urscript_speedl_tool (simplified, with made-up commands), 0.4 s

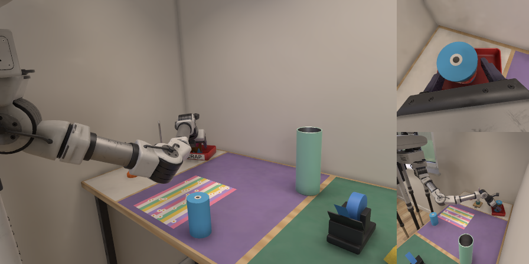R -41 384 1215, 11 68 72, 99 0 -15, 80. Base. Camera 1232, -2 25 97, 100 7 0

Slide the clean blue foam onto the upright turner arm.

speedl(in_tool([0.034, 0.002, -0.063, 0.00, 0.00, 0.00]), a=5)
rq_move(69)
set_base([0.000, 0.000, 0.000])
